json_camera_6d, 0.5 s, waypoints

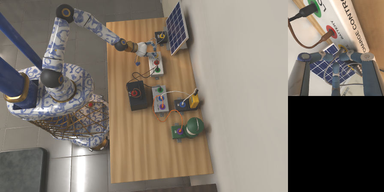R 72 -279 1371, 82 7 56, -38 -67 64, 17, tips 0 -16 133, 15 8 133, -14 8 133. Base. Camera 2034, -2 -38 -93
{"arm": {"position": [0.072, -0.279, 1.371], "rotation": [-0.419, 0.743, 0.522, -0.382, -0.666, 0.641], "gripper": 0.017, "thumb": [0.000, -0.016, 0.133], "index": [0.015, 0.008, 0.133], "middle": [-0.014, 0.008, 0.133]}, "base": [0.000, 0.000, 0.000]}

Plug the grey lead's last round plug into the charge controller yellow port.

{"arm": {"position": [0.044, -0.289, 1.335], "rotation": [-0.439, 0.739, 0.510, -0.400, -0.669, 0.626], "gripper": 0.048, "thumb": [0.000, -0.034, 0.135], "index": [0.029, 0.017, 0.135], "middle": [-0.029, 0.017, 0.135]}, "base": [0.000, 0.000, 0.000]}
